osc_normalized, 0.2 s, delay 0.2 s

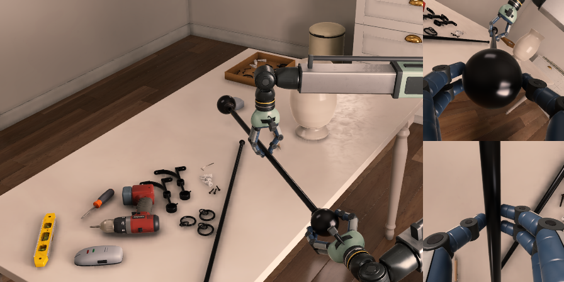R 714 -276 118, 0 4 -100, 99 13 0, 12, tips 0 -15 145, 12 14 146, -12 14 147. L 662 158 146, 11 -99 -9, -85 -14 51, 64, tips 0 40 145, 12 -41 146, -12 -40 146. Camera 1117 1374 1127, -12 -86 -50, -99 16 -4

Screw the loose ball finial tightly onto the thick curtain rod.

[0.000, 0.000, 0.000, 0.000, 0.000, 0.000, 1.00, 0.000, 0.000, 0.000, 0.000, 0.000, 0.000, 0.000, 0.000, 0.000, 0.001, 0.004, -0.003, 0.075, -0.618, -0.049, 0.23, 0.000, 0.000, 0.000, 0.000, 0.000, 0.000, 0.000, 0.000, 0.000]
